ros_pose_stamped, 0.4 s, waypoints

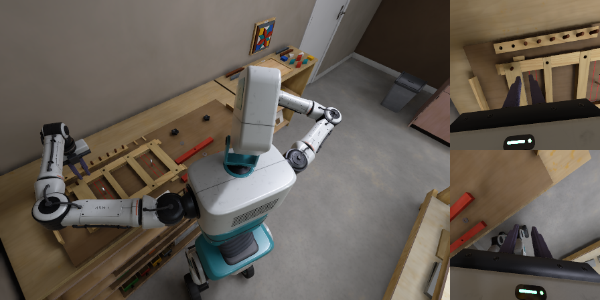R 358 -300 155, 0 0 -100, -43 -90 0, 35. L 454 509 108, -1 -1 -100, 30 -95 0, 22. Base. Camera -275 293 984, 54 -36 -76, -45 -89 11
right_pose: {position: {x: 0.3583, y: -0.3001, z: 0.1555}, orientation: {x: -0.976, y: 0.218, z: -0.001, w: 0.000}}
right_gripper: {position: 0.0354}
left_pose: {position: {x: 0.4535, y: 0.5093, z: 0.1079}, orientation: {x: 0.988, y: 0.154, z: -0.004, w: 0.003}}
left_gripper: {position: 0.0216}
base: {forward: 0.0000, left: 0.0000, turn_left: 0.000}

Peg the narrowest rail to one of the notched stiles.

right_pose: {position: {x: 0.3585, y: -0.2999, z: 0.1560}, orientation: {x: -0.977, y: 0.214, z: -0.002, w: 0.002}}
left_pose: {position: {x: 0.5367, y: 0.5198, z: 0.0913}, orientation: {x: 0.987, y: 0.158, z: 0.003, w: 0.000}}
base: {forward: 0.0000, left: -0.0001, turn_left: 0.000}
